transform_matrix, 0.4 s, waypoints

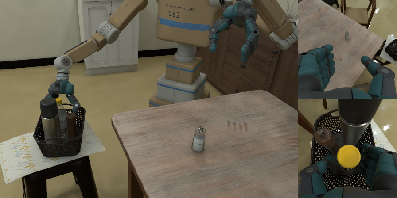R 733 -366 590, 50 26 -82, 49 -87 2, 91, tips 0 -60 180, 43 56 184, 14 56 184, -14 56 184, -43 56 184. L 596 358 1033, 65 -1 -76, -1 -100 0, 89, tips 0 59 180, 43 -56 184, 14 -56 184, -14 -56 184, -43 -56 184. Camera 1611 525 1369, -79 -37 -49, -45 89 4
right matrix: 0.714 0.489 0.501 0.733 0.412 -0.872 0.264 -0.366 0.566 0.018 -0.824 0.590; gripper: 0.091; thumb: 0.000 -0.060 0.180; index: 0.043 0.056 0.184; middle: 0.014 0.056 0.184; ring: -0.014 0.056 0.184; little: -0.043 0.056 0.184
left matrix: 0.762 -0.014 0.648 0.596 -0.012 -1.000 -0.008 0.358 0.648 -0.002 -0.762 1.033; gripper: 0.089; thumb: 0.000 0.059 0.180; index: 0.043 -0.056 0.184; middle: 0.014 -0.056 0.184; ring: -0.014 -0.056 0.184; little: -0.043 -0.056 0.184

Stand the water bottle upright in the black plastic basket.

right matrix: 0.714 0.489 0.502 0.697 0.412 -0.872 0.263 -0.385 0.566 0.019 -0.824 0.728; thumb: 0.000 -0.061 0.180; index: 0.043 0.057 0.184; middle: 0.014 0.057 0.183; ring: -0.014 0.058 0.183; little: -0.043 0.057 0.184
left matrix: 0.761 -0.014 0.648 0.595 -0.012 -1.000 -0.008 0.358 0.648 -0.001 -0.762 1.034; gripper: 0.090
